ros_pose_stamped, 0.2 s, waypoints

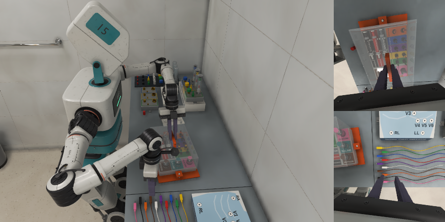R 340 -379 168, 0 0 -100, -2 -100 0, 39. L 420 -28 131, 6 -26 -96, 97 23 0, 14. Base. Camera 398 -1009 994, -1 82 -58, 100 3 2
right_pose: {position: {x: 0.3400, y: -0.3790, z: 0.1682}, orientation: {x: 1.000, y: -0.012, z: 0.002, w: 0.000}}
right_gripper: {position: 0.0386}
left_pose: {position: {x: 0.4197, y: -0.0284, z: 0.1310}, orientation: {x: 0.614, y: 0.778, z: -0.083, w: 0.104}}
left_gripper: {position: 0.0137}
base: {forward: 0.0000, left: 0.0000, turn_left: 0.000}

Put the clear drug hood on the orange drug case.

right_pose: {position: {x: 0.3397, y: -0.3790, z: 0.1683}, orientation: {x: 1.000, y: -0.012, z: 0.002, w: 0.000}}
left_pose: {position: {x: 0.4197, y: -0.0284, z: 0.1151}, orientation: {x: 0.619, y: 0.775, z: -0.079, w: 0.101}}
left_gripper: {position: 0.0337}
base: {forward: -0.0001, left: 0.0000, turn_left: 0.000}
